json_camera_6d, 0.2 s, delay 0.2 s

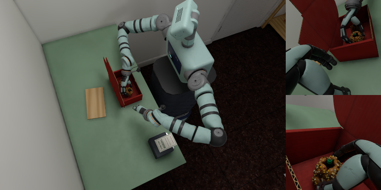R -97 -25 1311, 27 70 66, -57 67 -47, 44, tips 13 9 105, 18 65 105, 3 67 105. L -6 98 1152, 1 24 97, 86 49 -13, 50, tips 13 -8 105, 18 -70 106, 3 -71 105. Base. Camera 1225, 7 -42 -91
{"right": {"position": [-0.097, -0.025, 1.311], "rotation": [0.776, 0.248, -0.580, -0.568, 0.673, -0.473], "gripper": 0.044, "thumb": [0.013, 0.009, 0.105], "index": [0.018, 0.065, 0.105], "middle": [0.003, 0.067, 0.105]}, "left": {"position": [-0.006, 0.098, 1.152], "rotation": [0.511, -0.836, 0.200, 0.860, 0.495, -0.127], "gripper": 0.050, "thumb": [0.013, -0.008, 0.105], "index": [0.018, -0.070, 0.106], "middle": [0.003, -0.071, 0.105]}, "base": [0.000, 0.000, 0.000]}

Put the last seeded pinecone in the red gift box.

{"right": {"position": [-0.097, -0.024, 1.312], "rotation": [0.776, 0.249, -0.580, -0.569, 0.673, -0.472], "gripper": 0.047, "thumb": [0.013, 0.008, 0.105], "index": [0.018, 0.067, 0.105], "middle": [0.003, 0.069, 0.106]}, "left": {"position": [-0.006, 0.098, 1.152], "rotation": [0.511, -0.836, 0.199, 0.860, 0.495, -0.126], "gripper": 0.050, "thumb": [0.013, -0.008, 0.105], "index": [0.018, -0.071, 0.106], "middle": [0.003, -0.071, 0.105]}, "base": [0.000, 0.000, 0.000]}
